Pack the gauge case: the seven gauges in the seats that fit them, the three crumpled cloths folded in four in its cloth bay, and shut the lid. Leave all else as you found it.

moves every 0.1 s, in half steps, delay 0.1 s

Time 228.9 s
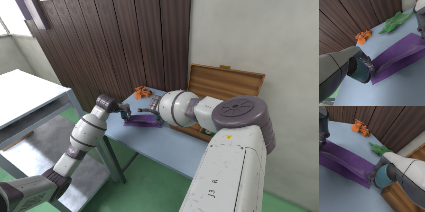C538 R491675424500600500515500599000t519550654i530561654m508561655e546573310 L434675433499600500484500401000t524446651i532430655m506437652e367673328

R499508496 L499506496
R501510494 L499508494
R501508496 L499508496
R500506498
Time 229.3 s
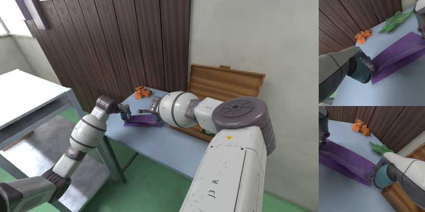C538 R491676423500600500515500599000t519550654i530561654m508561655e547573310 L434676432499600500484500401000t524446651i532430655m506437652e366674327

L500502500
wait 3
L500502500
hold
L500502500
hold
L500502500
hold
hold
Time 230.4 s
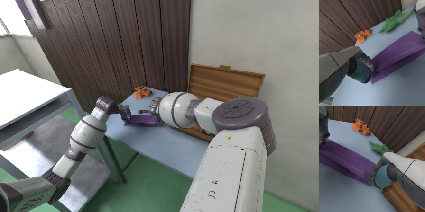C538 R491676423500600500515500599000t519550654i530561654m508561655e547574309 L434677432499600500484500401000t524446651i532430655m506437652e366674326

hold
Rt506532486i498481491m499490494 Lt501477489i497520491m500504498
Rt504512494i499497497m499504498 Lt499495497i497506497m500493501
Rt502489499i500515501m498518500 Lt498515501i498491499m500484502
Rt502480500i499521501m499523500 Lt497523502i498485500m500480503
Rt503477501i499522500m499521500 Lt498525503i499483501m500483502
